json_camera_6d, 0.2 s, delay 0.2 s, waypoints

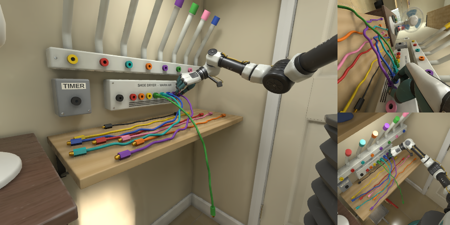R 49 -96 834, -60 64 48, -65 -4 -76, 3, tips 18 34 123, 16 59 125, 7 45 63, -10 43 56, -22 42 51. Base. Camera 979, 3 -98 -20
{"arm": {"position": [0.049, -0.096, 0.834], "rotation": [0.471, 0.763, -0.442, -0.649, -0.041, -0.760], "gripper": 0.003, "thumb": [0.018, 0.034, 0.123], "index": [0.016, 0.059, 0.125], "middle": [0.007, 0.045, 0.063], "ring": [-0.010, 0.043, 0.056], "little": [-0.022, 0.042, 0.051]}, "base": [0.000, 0.000, 0.000]}

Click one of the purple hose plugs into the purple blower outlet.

{"arm": {"position": [0.045, -0.101, 0.844], "rotation": [0.522, 0.767, -0.372, -0.560, -0.020, -0.828], "gripper": 0.000, "thumb": [0.020, 0.067, 0.106], "index": [0.023, 0.024, 0.105], "middle": [0.007, 0.045, 0.062], "ring": [-0.010, 0.044, 0.055], "little": [-0.022, 0.042, 0.051]}, "base": [0.000, 0.000, -0.001]}
